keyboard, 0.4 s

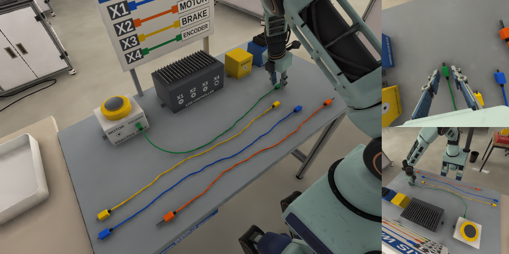R 333 618 752, 29 94 19, 58 -1 -82, 36. Base. Camera 651, -7 76 65, 100 9 0

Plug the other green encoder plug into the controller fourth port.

> f4
